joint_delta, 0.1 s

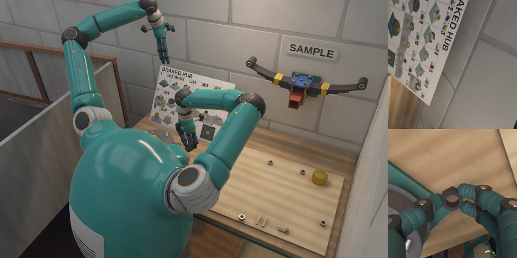R joints 113 21 -88 98 -76 74 20, 332 96 125, 1 -1 -100, -23 -97 1, 16, tips 0 -18 145, 12 14 146, -12 16 146. L joints 149 80 -118 88 -72 80 57, 518 355 438, 48 10 -87, 76 44 47, 126, tips 0 86 138, 12 -85 140, -12 -86 139. Torso joints 485. Base. Camera -404 -648 1010, 57 55 -61, 67 -74 -4

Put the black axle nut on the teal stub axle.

R534437529440528519504485t500510496i500494498m500490496 L502501501501500501501500t500500500i500501501m500500500
